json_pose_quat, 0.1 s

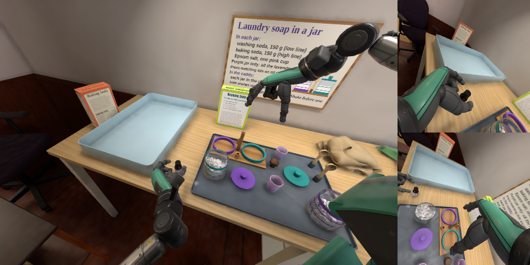R 397 -388 294, 0 1 -100, 97 26 0, 96, tips 15 -12 123, 23 105 125, 6 106 125, -10 40 66, -21 39 59. L 447 -105 90, 62 -68 -39, -74 -68 0, 31, tips 15 -15 124, 15 -78 125, 6 -44 75, -10 -40 66, -22 -39 60. Base. Head -24 33. Camera 137 -36 505, 69 -34 -64, -40 -91 5
{"right": {"position": [0.397, -0.388, 0.294], "rotation": [0.003, -0.610, -0.793, -0.001], "gripper": 0.096, "thumb": [0.015, -0.012, 0.123], "index": [0.023, 0.105, 0.125], "middle": [0.006, 0.106, 0.125], "ring": [-0.010, 0.040, 0.066], "little": [-0.021, 0.039, 0.059]}, "left": {"position": [0.447, -0.105, 0.090], "rotation": [0.223, 0.763, -0.334, 0.507], "gripper": 0.031, "thumb": [0.015, -0.015, 0.124], "index": [0.015, -0.078, 0.125], "middle": [0.006, -0.044, 0.075], "ring": [-0.010, -0.040, 0.066], "little": [-0.022, -0.039, 0.060]}, "base": [0.000, 0.000, 0.000], "head": [-0.420, 0.574]}

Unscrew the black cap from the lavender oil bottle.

{"right": {"index": [0.023, 0.106, 0.125], "little": [-0.021, 0.040, 0.059]}, "left": {"position": [0.456, -0.109, 0.066], "rotation": [0.224, 0.765, -0.331, 0.506], "index": [0.015, -0.079, 0.125], "little": [-0.021, -0.039, 0.060]}, "head": [-0.417, 0.575]}
